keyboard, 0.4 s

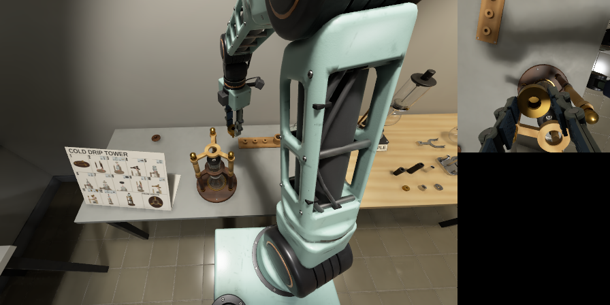R 18 492 468, 1 100 1, 52 0 -85, 45. Base. Camera 1575, 0 82 58, 100 0 0

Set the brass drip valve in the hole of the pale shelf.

> a62 r13 s48 x11
